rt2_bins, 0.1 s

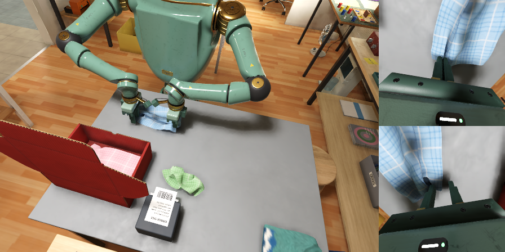R 402 -55 27, 1 0 -100, 99 12 1, 32. L 374 138 40, 1 0 -100, -99 -12 -1, 2. Base. Camera 920 361 784, -59 -17 -79, -35 93 6

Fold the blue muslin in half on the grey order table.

0 125 128 126 128 128 128 180 128 128 128 128 128 128 255 128 128 128
